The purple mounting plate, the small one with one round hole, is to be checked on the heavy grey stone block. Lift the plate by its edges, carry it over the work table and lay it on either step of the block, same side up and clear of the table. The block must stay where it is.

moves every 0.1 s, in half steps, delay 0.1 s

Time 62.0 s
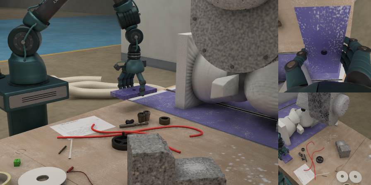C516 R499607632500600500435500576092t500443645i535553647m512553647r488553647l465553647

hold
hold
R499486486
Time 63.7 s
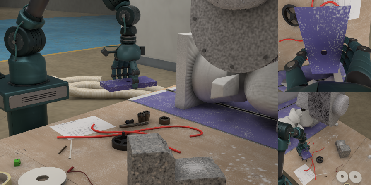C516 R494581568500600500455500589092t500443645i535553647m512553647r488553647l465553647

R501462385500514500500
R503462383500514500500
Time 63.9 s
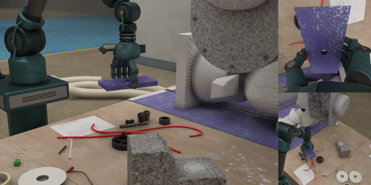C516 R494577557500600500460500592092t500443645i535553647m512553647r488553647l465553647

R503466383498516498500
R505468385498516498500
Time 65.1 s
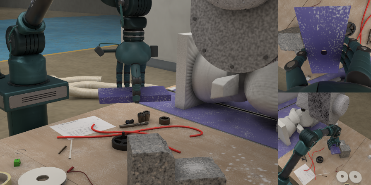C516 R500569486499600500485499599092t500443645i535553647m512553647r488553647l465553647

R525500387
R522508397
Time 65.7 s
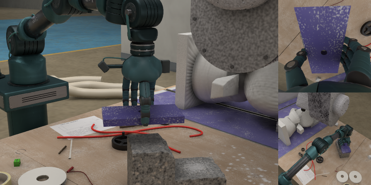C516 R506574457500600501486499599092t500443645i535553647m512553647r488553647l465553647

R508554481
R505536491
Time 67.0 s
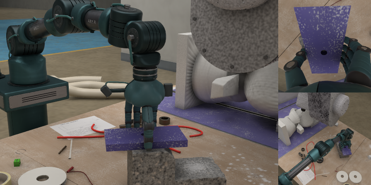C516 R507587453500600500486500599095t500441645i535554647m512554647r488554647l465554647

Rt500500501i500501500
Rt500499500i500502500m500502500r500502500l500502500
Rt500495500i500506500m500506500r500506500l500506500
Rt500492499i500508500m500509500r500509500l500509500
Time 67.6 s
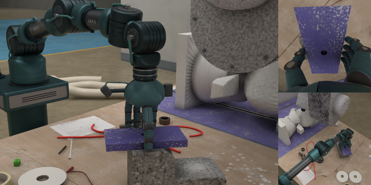C516 R507587453500600500486500599108t500435645i535561647m512561647r488561647l465562647

Rt500500499
Rt500501500i500500499
R500490500t500497500i500503500m500504500r500503500l500503500
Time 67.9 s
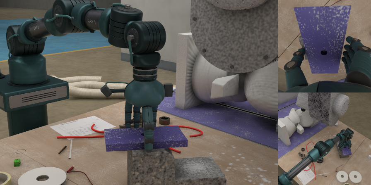C516 R507587453500600500486500599109t500435645i535563647m512562647r488562647l465563647

R498474502t500494500i500506500m500507500r500507500l500506500
R495452507i500506500
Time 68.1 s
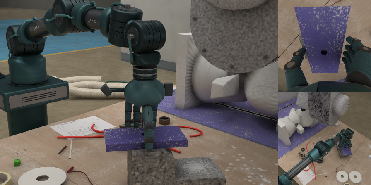C516 R507586453500600500486500599113t500433645i535565647m512565647r488564647l465564647

R489432513r500503500l500503500
R480416524
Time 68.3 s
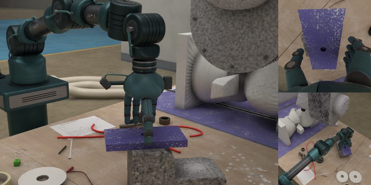C516 R507581454500600500486500599121t500430645i535569647m512569647r488569647l465568647

R471412535
R464418542
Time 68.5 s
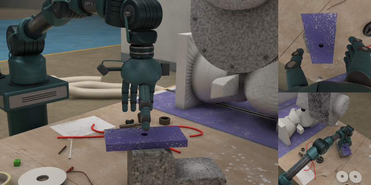C516 R504570458500600499486501599122t500429645i535569647m512569647r488569647l465569647

R464430542
R471446535
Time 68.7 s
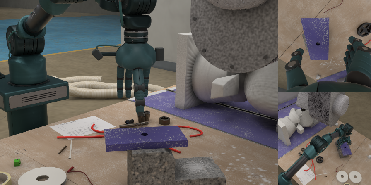C516 R501564461500600499486501599122t500429644i535569647m512569647r488569647l465569647

R480462526
R489480513
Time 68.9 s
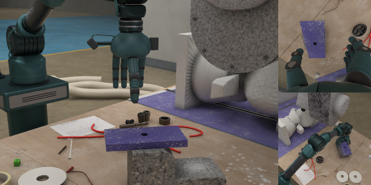C516 R498559464500600499486501599122t500429644i535569647m512569647r488569647l465569647

R494492505
hold
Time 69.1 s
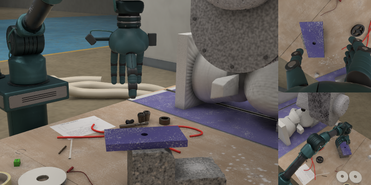C516 R497557465500600500486500599122t500429644i535569647m512569647r488569647l465569647

hold
hold
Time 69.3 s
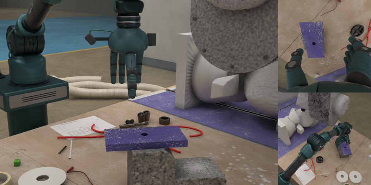C516 R497557466500600500486500599122t500429644i535569647m512569647r488569647l465569647

hold
hold
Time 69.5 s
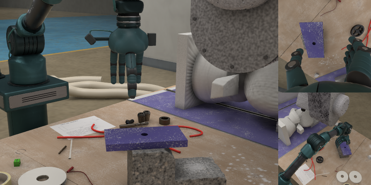C516 R497557466500600500486500599122t500429644i535569647m512569647r488569647l465569647

hold
hold
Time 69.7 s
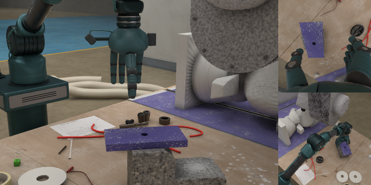C516 R497557465500600500486500599122t500429644i535569647m512569647r488569647l465569647

hold
hold
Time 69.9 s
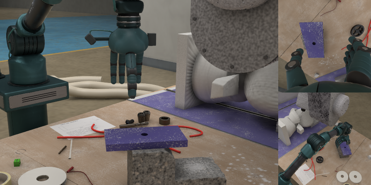C516 R497557465500600500486500599122t500429644i535569647m512569647r488569647l465569647

done
